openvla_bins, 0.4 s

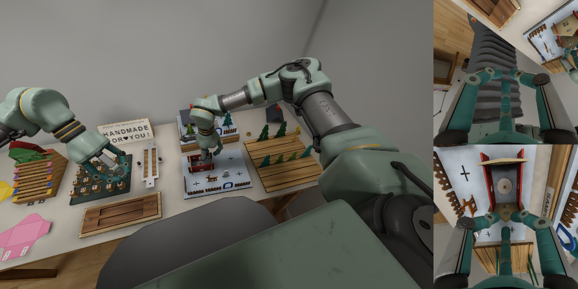R -30 40 704, 5 61 79, 39 -74 55, 24, tips 0 -20 146, 17 9 146, -18 10 147. L -276 88 472, 48 73 48, 12 -60 79, 14, tips 0 15 147, 13 -7 146, -13 -7 147. Base. Head -20 52. Camera 672, 0 -61 -79

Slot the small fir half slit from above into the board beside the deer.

193 109 114 129 165 173 45 128 128 129 128 128 128 128 128 128 128 128 128 128 128 128 26 128 128 128 128 128 128 128 128 128 128 128 128 128 128
